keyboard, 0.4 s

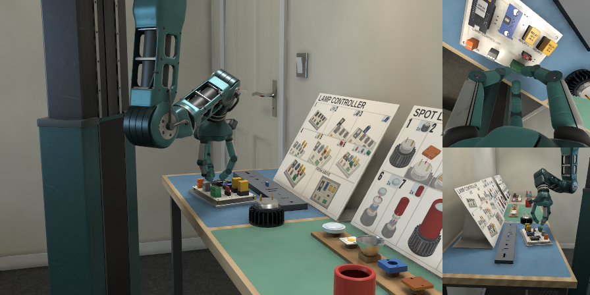R -20 302 1341, 2 100 1, 42 0 -91, 22, tips 0 -19 152, 17 10 152, -17 10 152. Base. Camera 378, 0 17 99, 100 1 0

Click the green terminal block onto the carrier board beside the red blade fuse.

> a3 r5 w2 i2 q3 l1 z23 thumb 0 -12 0 index 11 6 0 middle -11 6 0
